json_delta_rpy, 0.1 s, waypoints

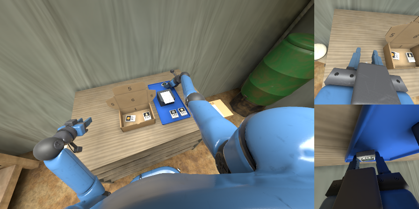R 800 -337 826, 55 38 -74, -57 82 0, 49. L 490 272 987, 81 -14 -58, -17 -98 0, 36. Base. Head -17 52. Camera 102 -22 1496, 59 -18 -79, -29 -96 0

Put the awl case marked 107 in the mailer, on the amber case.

{"right": {"position": {"x": -0.7, "y": 0.2, "z": 21.6}, "rotation": {"roll": 0.3, "pitch": 0.1, "yaw": -0.6}, "grip": 0.48}, "left": {"position": {"x": 0.2, "y": 0.0, "z": 0.0}, "rotation": {"roll": -0.1, "pitch": 0.4, "yaw": 0.4}}, "base": {"forward": 0.4, "left": -0.6, "turn_left": 0.0}, "head": {"pan": 0.4, "tilt": 0.0}}
